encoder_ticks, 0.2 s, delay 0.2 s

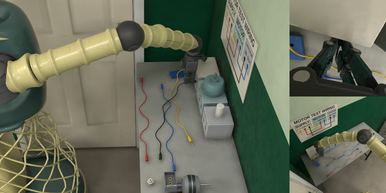R joints 108 -3 35 62 -40 -57 46, 906 78 58, 0 0 -100, -11 -99 0, 11. Torso joints 696. Camera 457 -1335 1323, 11 72 -69, 99 -15 0
3272,2008,2446,2749,1598,1405,2570,11,696

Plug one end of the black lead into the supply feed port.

3272,2009,2446,2750,1598,1405,2569,28,696
